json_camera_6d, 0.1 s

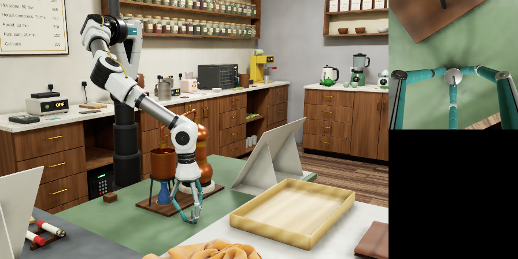R -8 304 1305, 8 98 19, 99 -5 -15, 30, tips 0 -22 198, 19 11 199, -18 10 199. Base. Camera 1292, -1 -98 -20
{"arm": {"position": [-0.008, 0.304, 1.305], "rotation": [0.140, -0.204, 0.969, 0.987, -0.052, -0.153], "gripper": 0.030, "thumb": [0.000, -0.022, 0.198], "index": [0.019, 0.011, 0.199], "middle": [-0.018, 0.010, 0.199]}, "base": [0.000, 0.000, 0.000]}

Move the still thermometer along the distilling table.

{"arm": {"position": [-0.008, 0.291, 1.302], "rotation": [0.140, -0.205, 0.969, 0.986, -0.056, -0.155], "gripper": 0.015, "thumb": [0.000, -0.009, 0.195], "index": [0.002, 0.001, 0.193], "middle": [-0.001, 0.001, 0.193]}, "base": [0.000, 0.000, 0.000]}
